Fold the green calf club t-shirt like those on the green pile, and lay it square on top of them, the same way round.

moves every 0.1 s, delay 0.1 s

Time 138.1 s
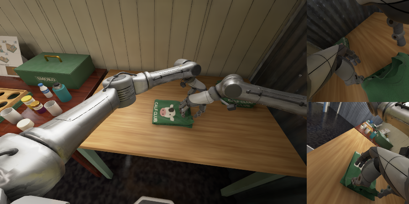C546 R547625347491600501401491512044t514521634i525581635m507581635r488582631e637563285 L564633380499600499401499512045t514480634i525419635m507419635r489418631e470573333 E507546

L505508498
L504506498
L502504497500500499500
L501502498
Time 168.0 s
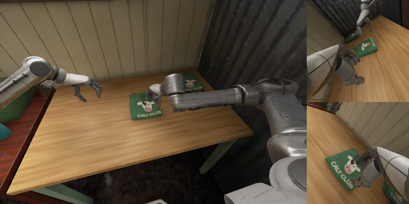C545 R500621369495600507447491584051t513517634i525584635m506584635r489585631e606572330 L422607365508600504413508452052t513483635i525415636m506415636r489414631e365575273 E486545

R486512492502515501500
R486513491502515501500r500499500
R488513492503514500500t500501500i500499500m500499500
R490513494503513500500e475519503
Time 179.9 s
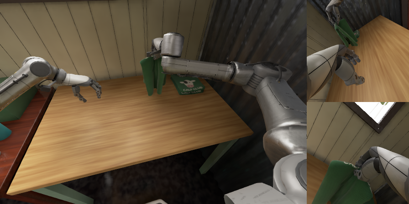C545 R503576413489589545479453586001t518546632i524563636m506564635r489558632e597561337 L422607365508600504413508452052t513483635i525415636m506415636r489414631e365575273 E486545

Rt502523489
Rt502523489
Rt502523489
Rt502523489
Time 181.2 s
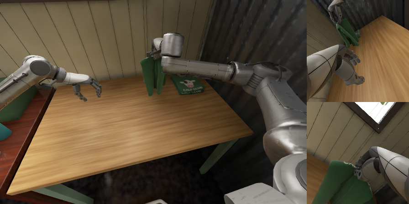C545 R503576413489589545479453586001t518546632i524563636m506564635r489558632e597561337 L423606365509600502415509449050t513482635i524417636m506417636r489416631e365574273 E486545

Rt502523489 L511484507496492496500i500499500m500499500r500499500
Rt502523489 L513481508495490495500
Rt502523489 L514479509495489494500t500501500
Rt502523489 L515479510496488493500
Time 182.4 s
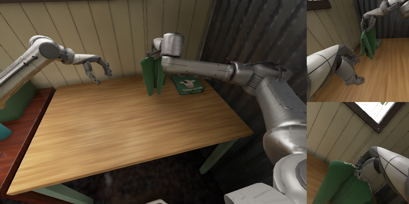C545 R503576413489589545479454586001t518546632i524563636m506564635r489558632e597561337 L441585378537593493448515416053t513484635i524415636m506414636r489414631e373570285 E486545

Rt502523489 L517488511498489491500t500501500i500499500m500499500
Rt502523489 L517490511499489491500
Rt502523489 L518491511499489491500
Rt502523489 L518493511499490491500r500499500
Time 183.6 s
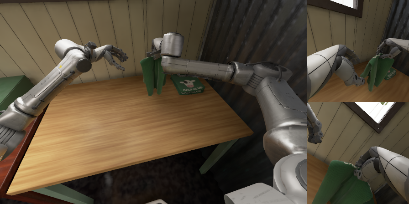C545 R503576413489589545479454586001t518546632i524563636m506564635r489558632e597561337 L465575396571569516500523403058t512487635i525412636m506412636r489411631e387584292 E486545

Rt502523489 L520498512502492492500
Rt502523489 L521499510502494494500
Rt502523489 L521500509502496495500
Rt502523489 L521504508502497497500
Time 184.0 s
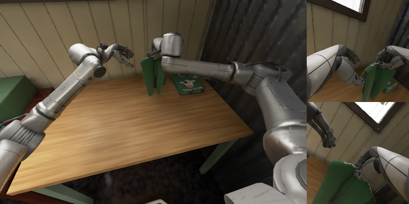C545 R503576413489589545479454586001t518546632i524563636m506564635r489558632e597561337 L473574402576560526513525404059t512487635i525412636m506412636r489411631e396591295 E486545

Rt502523489 L519508507501497497500
Rt502523489 L517511505
Rt502523489 L515512504r500501500
Rt502523489 L513512503501499499500t500499500i500501500
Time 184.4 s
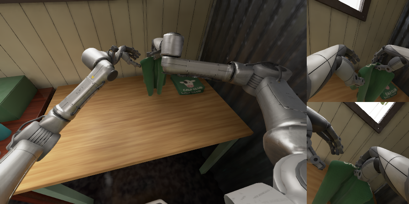C545 R503576413489589545479454586001t518546632i524563636m506564635r489558632e596561337 L481577405577556529518525405059t512487635i525412636m506412636r489411631e405595298 E486545

Rt502523489 L510510502
Rt502523489 L508507501
Rt502523489 L505504500
Rt502523489 L503502499
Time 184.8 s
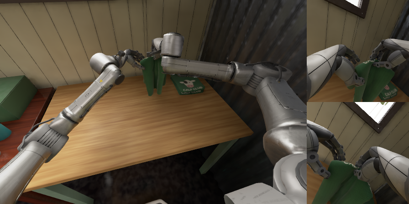C545 R503576413489589545479454586001t518546632i524563636m506564635r489558632e596561337 L486582407577556530518526405058t512486635i525412636m506412636r489412631e410598298 E486545

Rt502523489
Rt502523489
Rt502523489
Rt502523489
Rt502523489
Rt502523489 L498498498
Rt502523489
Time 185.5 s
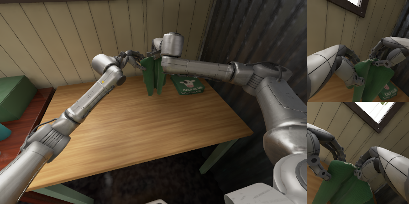C545 R503576413489589545479454586001t518546632i524563636m506564635r489558632e596561337 L487582407577556530519526405058t512486635i525412636m506412636r489412631e411599298 E486545

Rt502523489
Rt502523489
Rt502523489
Rt502523489
Rt502523489 Lt500498500i500503500m500504500r500503500
Rt502523489 Lt500497500i500502500m500501500
Rt502523489 Lt501487498i500508499m500504499
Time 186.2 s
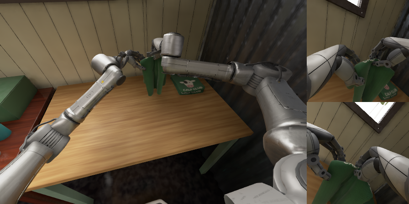C545 R503576413489589545479454586001t518546632i524563636m506564635r489558632e596561337 L487582407577556530519526405056t513485635i525414636m506413636r489413631e411599298 E486545

Rt502523489 Lt500498500i500501500m500502500
Rt502523489 Lt500498500i500503500m500505500r500504500
Rt502523489 Lt500498500i500502500m500502500r500507500
Rt502523489 Lt500499500i500501500r500501500
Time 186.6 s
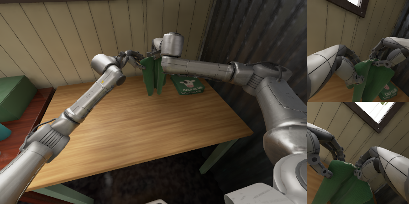C545 R503576413489589545479453586001t518546632i524563636m506564635r489558632e596561337 L487582407577556530519526405047t513480634i525418635m506417635r489416631e411599298 E486545

Rt502523489 Lt500497500i500503500m500503500r500502500
Rt502523489 Lt500495499i500503500m500502500r500504500
Rt502523489 Lt501484497i500509499m500505499r500506500
Rt502523489 Lt500500501i500501500m500502500r500501500
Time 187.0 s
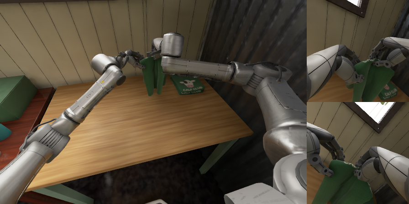C545 R503576413489589545479453586001t518546632i524563636m506564635r489558632e596561337 L487582407577556530519526405035t515472633i525423635m506420635r489422631e411599298 E486545

Rt502523489 Lt500499500i500502500m500502500r500502500
Rt502523489 Lt500493498i500505499m500504499r500505500
Rt502523489 Lt501482495i499511498m500506499
Rt502523489 Lt502476492i499514496m500508498r500504500
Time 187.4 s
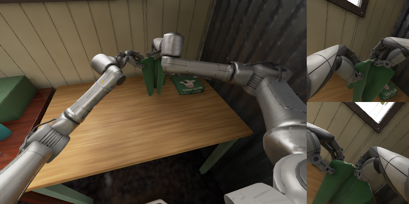C545 R503576413489589545479453586001t518546632i524563636m506564635r489558632e596561337 L487582407577556530519526405025t516467632i525428634m506424634r489426631e411599298 E486545

Rt502523489 Lt501479492i499512496m500508498r500503500
Rt502523489 Lt500485494i499510497m500507498r500504500
Rt502523489 Lt500487495i499510497m500505499r500504500
Rt502523489 Lt500487495i499511497m500505499r500503500
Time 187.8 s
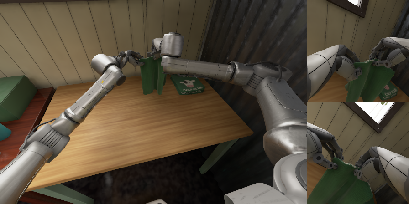C545 R503576413489589545479454586001t518546632i524563636m506564635r489558632e596561337 L487582407577556530519526405005t518454629i524434633m506432633r489431631e411599298 E486545

Rt502523489 Lt500486494i499513496m500506499r500503500
Rt502523489 Lt500485494r500503500
Rt502523489 Lt501484494i498514496m500506499r500503500
Rt502523489 Lt501483493m500507498
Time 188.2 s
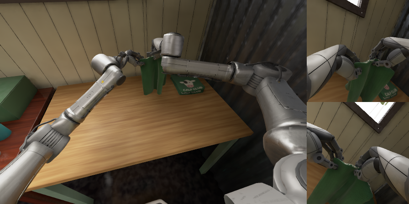C545 R503576413489589545479454586001t518546632i524563636m506564635r489558632e596561337 L487582407577556530519526405004t518454630i525434634m506433634r489435631e411599298 E486545

Rt502523489 Lt501483493i498515495r500502500
Rt502523489 Lt501482492i499516495m499508498r500502500
Rt502523489 Lt501482492r500502500
Rt502523489 Lt501481491i498517494r500502500
Rt502523489 Lt502480491m500509497r500502500
Rt502523489 Lt502480491
Rt502523489 Lt502480491i498517494
Rt502523489 Lt502479491r500501500
Rt502523489 Lt502479490
Rt502523489 Lt502478490i497518493m500509496r500502500
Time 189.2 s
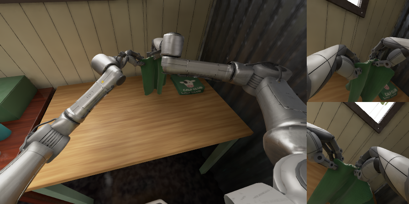C545 R503576413489589545479454586001t518546632i524563636m506564635r489558632e596561337 L487582407577556530519526405003t518454631i526435635m506435635r489439632e411599298 E486545

Rt502523489 Lt502478490
Rt502523489 Lt502478490
Rt502523489 Lt502478490
Rt502523489 Lt502478490
Rt502523489 Lt502478490m500510496
Rt502523489 Lt502478490
R499498498500499501500t502523489 L499497499500500501500t502478490
R500498498500498501500t502523489 L498495499499499502500t502478490
R500497499500497502500t502523489 L498492498499499504500t502478490
R500496499500497503500t502523489 L498490498499499506500t502478490
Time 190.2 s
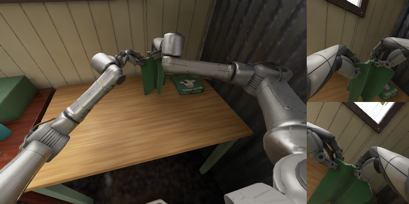C545 R503576412487589545478453586001t518546632i524563636m506564635r489558632e597561336 L486582407576557530519526405003t518454632i525435635m507435636r489440632e411598298 E486545

R501496499499496503500t502523489 L498488499499498507500t502478490
R501496499499494504500t502523489 L498486499498498508500t502478490
R501495499499493504500t502523489 L498487499498498509500t502478490
R501495499499494504500t502523489 L498487500498498509500t502478490
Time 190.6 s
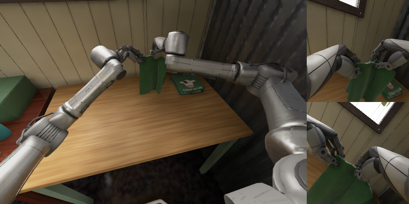C545 R503575413481588543475453585001t518546632i524563636m506564635r489558632e600561335 L486578407570564531519525405003t518454632i525435635m507435636r489440632e410593301 E486545

R500496499499494504500t502523489 L499488500499498509500t502478490
R500496499499494505500t502523489 L500488500499498509500t502478490
R500496499499493505500t502523489 L500489499498497509500t502478490
R501496499499493504500t502523489 L500490499498497509500t502478490
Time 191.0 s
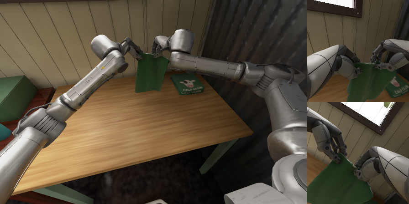C545 R503574413472588539470453583001t518546632i524563636m506564635r489558632e603561333 L485574408560573531518526405003t518454632i525435635m507435636r489440632e411585305 E486545

R501496498499494504500t502523489 L500491499499498508500t502478490i497519493
R500496498499495503500t502523489 L500493499499499506500t502478490r500501500
R500497499499497502500t502523489 L499495499499499505500t502477490e501487505
R500497499499498502500t502523489 L499495499t502477489
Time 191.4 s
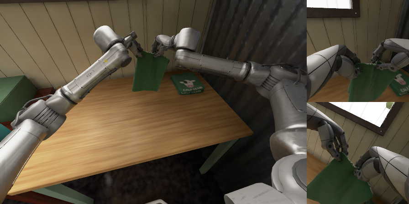C545 R503573412464587535465453581001t518546632i524563636m506564635r489558631e606560331 L485571408551580531518525405003t518454632i525436636m507435636r489440632e412579308 E486545

R499498499t502523489 L499497499500499502500t502477489m499511495r500502499
Rt502523489 Lt502477489
Rt502523489 Lt502477489
Rt502523489 Lt502477489
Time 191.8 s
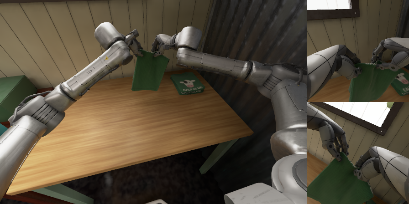C545 R503572413462586533465453581001t518546632i524563636m506564635r489558631e607560331 L485570408548582531519526405003t518454632i525435636m507435636r489441631e412576309 E486545

Rt502523489 Lt502477489
Rt502523489 Lt502477489
Rt502523489 Lt502477489
R499499498t502523489 Lt502477489
Rt502523489 Lt502477489
Rt502523489 Lt502477489
Rt502523489 Lt502477489
Rt502523489 Lt502477489
Rt502523489 Lt502477489
Rt502523489 Lt502477489
Rt502523489 Lt502477489
Rt502523489 Lt502477489
Rt502523489 Lt502477489
Rt502523489 Lt502477489e496492501
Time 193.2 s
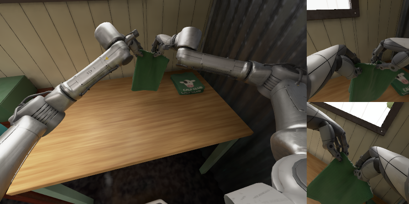C545 R503572413462586533465453581001t518546632i524563636m506564635r489558631e607560331 L485570408548582531519526405003t518454632i525435636m507435636r489441631e412576309 E486545

Rt502523489 L500498498t502477489e486478501
Rt502523489 Lt502477489e479465501
Rt502523489 Lt502477489e479461500
R499498498t502523489 Lt502477489e482460499
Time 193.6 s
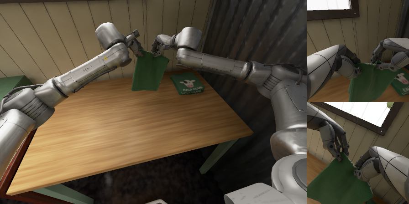C545 R503573413462586533465453581001t518546632i524563636m506564635r489558631e607560331 L485570408547582532519526405003t518454632i525435636m507435636r489441631e407569309 E486545

Rt502523489 Lt502477489e486459499
Rt502523489 Lt502477489e491462500
Rt502523489 L498499499t502477489
Rt502523489 Lt502477489
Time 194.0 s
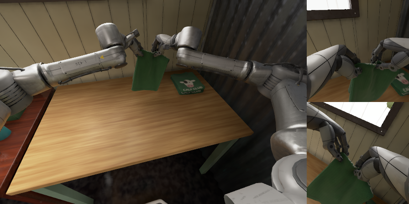C545 R503572413462586533465453581001t518546632i524563636m506564635r489558631e607560331 L485569408548582532519526405003t518454632i525435636m507435636r489441631e400550308 E486545

Rt502523489 Lt502477489
Rt502523489 L499499498t502477489
Rt502523489 Lt502477489
Rt502523489 Lt502477489
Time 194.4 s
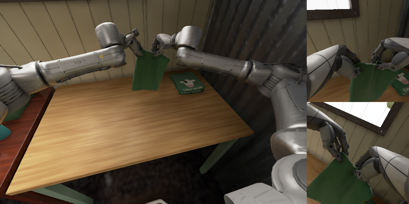C545 R503572413462586533465453581001t518546632i524563636m506564635r489558631e607560331 L485570408548582532519526405003t518454632i525435636m507435636r489441631e400550308 E486545

Rt502523489e493514502 Lt502477489
Rt502523489e488529502 Lt502477489
Rt502523489e483538502 Lt502477489
Rt502523489e481539501 Lt502477489
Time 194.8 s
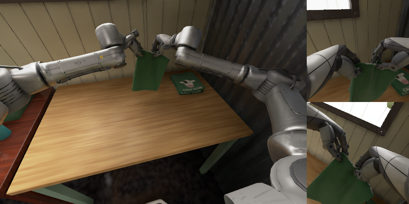C545 R503572413462586533465453581001t518546632i524563636m506563635r489558631e605565331 L485570408548582532519526405003t518454632i525435636m507435636r489441631e400551308 E486545

Rt502523489e478539501 Lt502477489
R499499498501500499500t502523489e478533501 Lt502477489
Rt502523489e486518501 Lt502477489
Rt502523489 Lt502477489
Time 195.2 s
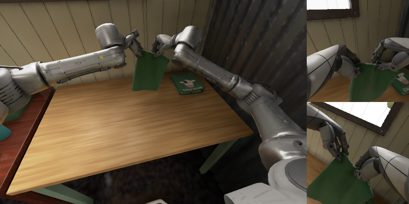C545 R503572412462586533464453581001t518546632i524563636m506563635r489558631e598580331 L485570408548582531519525405003t518454632i525435636m507435636r489441631e400551308 E486545

Rt502523489 Lt502477489
Rt502523489 Lt502477489
Rt502523489 Lt502477489
Rt502523489 Lt502477489
R498498501t502523489 L498499500501500500500t502477489
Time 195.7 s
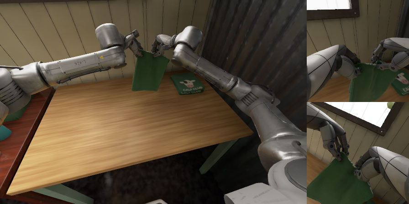C545 R503573412462586534464453581001t518546632i524563636m506563635r489558631e597582331 L485570408548582531519526405003t518454632i525435636m507435636r489442631e400551308 E486545

R497498503501500500500t502523489 L497499502502500500500t502477489
R495499505t502523489 L495499504503500500500t502477489
R494499507502500500500t502523489 L494499506504499500500t502477489
R493498509503499500500t502523489 L493499508505499499500t502477489
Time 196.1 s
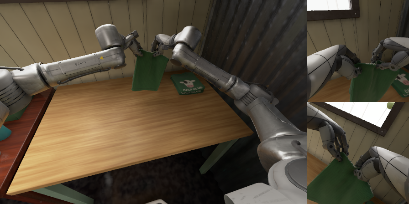C545 R502573415462586534464452580001t518546632i524563636m506563635r489558631e595582332 L484571410547581534519528406003t518454632i525435636m507435636r489442631e400553308 E486545

R492498511504499500500t502523489 L492499510506499499500t502477489
R490498514504500500500t502523489 L490499512507499500500t502477489i497519492e503507502
R489499515504500500500t502523489 L489500514507498500500t502477489
R489499516505500500500t502523489 L489499515508498500500t502477489
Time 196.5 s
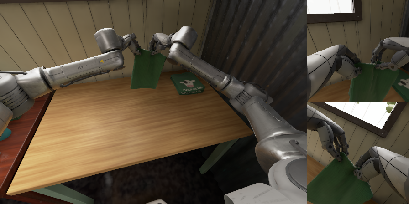C545 R499572419462585537464449578001t518546632i524563636m506563635r489558631e592582333 L481571415547579540520535408003t518454632i525435636m507435636r489442631e400555308 E486545

R489498516505500500500t502523489 L489500515508499500500t502477489
R489498516505500501500t502523489 L490499514508499500500t502477489
R489498516505500501500t502523489 L489500514508498500500t502477489
R489498516505500500500t502522489 L489500515508498500500t502477489
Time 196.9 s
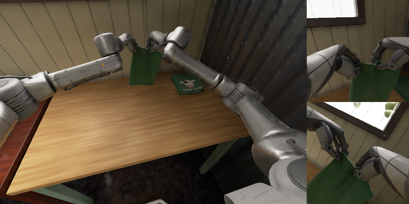C545 R495572428462582543464444574001t518546632i524563636m506564635r489558631e584583336 L476570423546574550522545413003t518454632i526435636m507435636r489442631e402561308 E486545

R489498516505500500500t502522489 L489500515508499500500t502477489
R489499517504500501500t502522489 L490499515509499500500t502477489
R489499516504500501500t502522490 L489500515509498500500t502477489
R489498516505500500500t502522490 L489500515508498501500t502477489
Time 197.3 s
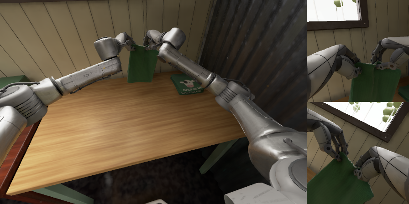C545 R491572434461579547464440571001t518546631i524563636m506564635r489558631e579582337 L473570429545569557523553418003t518454632i526435636m507435636r489442631e404566308 E486545

R490498516505500500500t502522490 L489500514508499501500t502477489
R491498514504500501500t502522489i498481492 L491499512507499501500t502477489
R492498512504500501500t502522489 L492500511506499500500t502477489
R493498510t502522489 L494499509506499500500t502477489
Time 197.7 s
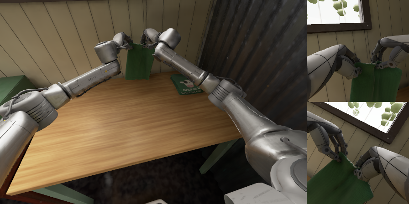C545 R487572442461577551464436568001t518546632i524563636m506564635r489557631e572582339 L468571436543563565523561425003t518454632i526435636m507435636r489442631e409572309 E486545

R494498507503500500500t502522490 L494500507505499500500t502477489
R495498505t502522490 L496499504504499500500t502477489
R497498503t502522490 L496499502t502477489
R498498501t502522489 Lt502477489
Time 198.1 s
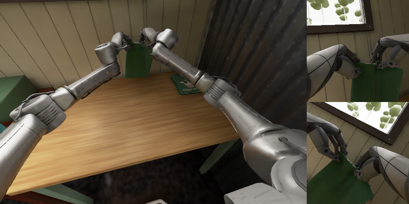C545 R484571446460575553464434566001t518546632i524563636m506564635r489557631e568581340 L466571440542559569524566429003t518454632i526435636m507435636r489442631e413576309 E486545

R499499499501500500500t502522489 L499498499501500500500t502477489
Rt502522489 Lt502477489
R500499498t502522489 Lt502477489
Rt502522490 Lt502477489
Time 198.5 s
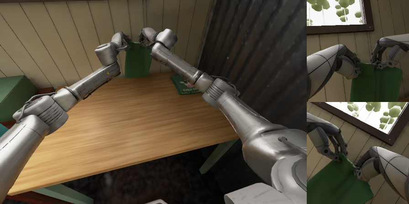C545 R484571447460574554464433565001t518546632i524563636m506564635r489557631e567581340 L466571440541559570524567430003t518454632i526435636m507435636r489442631e414577309 E486545

Rt502522490 Lt502477489
Rt502522489 Lt502477489
Rt502522489 Lt502477489
Rt502522489 Lt502477489
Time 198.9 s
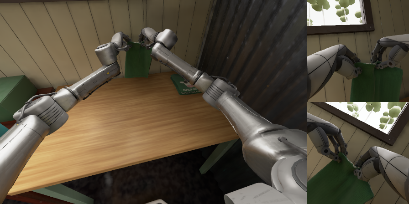C545 R484571447460574554464433565001t518546632i524563636m506564635r489557631e567581340 L466571440541558570524567430003t518454632i526435636m507435636r489442631e414577309 E486545

Rt502522489 Lt502477489
Rt502522489 Lt502477489
Rt502522490 Lt502477489
Rt502522490 Lt502477489
Rt502522489 Lt502477489
Rt502522489 Lt502477489
Rt502522489 Lt502477489 B501500499
Rt502522489 Lt502477489 B505499491
Rt502522489 L499499498t502477489 B513496476
Rt502522490 Lt502477489 B523493458
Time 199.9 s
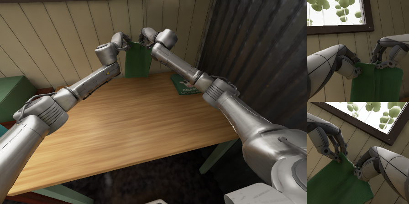C545 R484571447460574554464433565001t518546632i524563636m506564635r489557631e568581341 L466571441542558570524567430003t518454632i526435636m507435636r489442631e415577310 E486545

Rt502522490 Lt502477489 B531490444
Rt502522489 Lt502477489 B536489435
Rt502522489 Lt502477489 B538488431
Rt502522489 Lt502477489 B537488432
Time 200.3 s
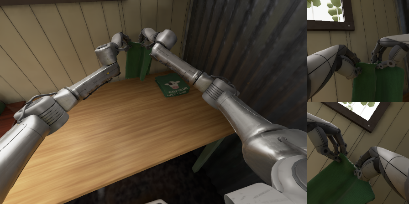C545 R484572447461574554464433565001t518546632i524563636m506564635r489557631e567581340 L466571441542559570524567430003t518454632i526435636m507435636r489442631e415577309 E486545

Rt502522489 Lt502477489 B533489439
Rt502522489 Lt502477489 B526492451
Rt502522489 Lt502477489 B518495466
R497497496500500500500t502522490 Lt502477489
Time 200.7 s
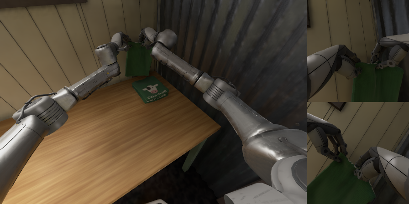C545 R484572446460574554464433565001t518546632i524563636m506564635r489557631e567581339 L466571440541559570524567430003t518454632i526435636m507435636r489442631e414577308 E486545

Rt502522490 Lt502477489
Rt502522489 Lt502477489
Rt502523489m500490496 Lt502477489
Rt502522489 Lt502477489
